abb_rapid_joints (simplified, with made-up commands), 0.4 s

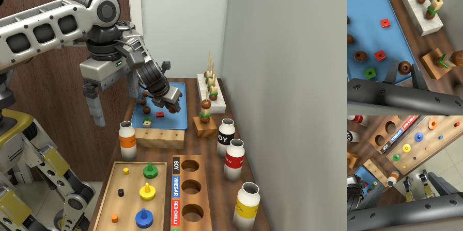R joints 112 25 -92 76 -70 97 -113, 497 -100 261, 1 9 -100, -24 -97 -9, 110. L joints 89 26 -97 82 -118 103 126, 541 218 84, 19 54 -82, 94 -33 0, 31. Torso joints 388. Base. Camera 743 -558 551, -21 82 -53, 97 25 0
T_ROB_R: MoveAbsJ [111.7,25.0,-91.7,76.0,-69.9,97.3,-113.0], v10, fine, tool0;
T_ROB_R: g_MoveTo 110.0;
T_ROB_L: MoveAbsJ [89.2,25.5,-97.5,82.0,-117.6,103.2,125.7], v10, fine, tool0;
T_ROB_L: g_MoveTo 31.1;
Set_torso [387.7];
Set_base [0.0,0.0,0.0];

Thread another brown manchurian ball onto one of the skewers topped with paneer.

T_ROB_R: MoveAbsJ [111.6,25.0,-91.7,76.1,-69.9,97.2,-113.0], v10, fine, tool0;
T_ROB_L: MoveAbsJ [97.5,36.6,-98.0,85.3,-117.7,94.7,102.2], v300, fine, tool0;
T_ROB_L: g_MoveTo 27.8;
